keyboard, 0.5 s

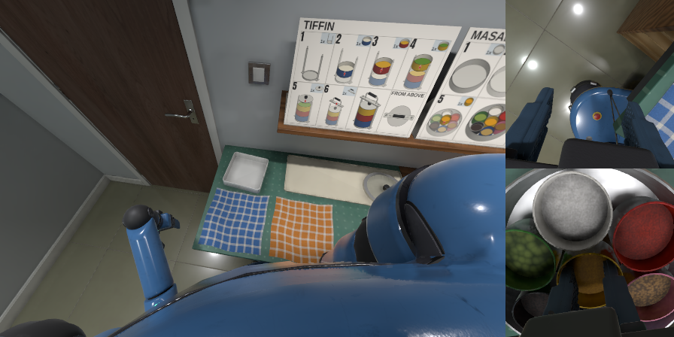R 554 804 133, 0 100 0, 99 0 -16, 27. L -348 748 211, -4 99 14, 96 0 28, 70. Base. Camera 852, 0 83 56, 100 0 0

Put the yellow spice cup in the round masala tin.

R> f2 x10
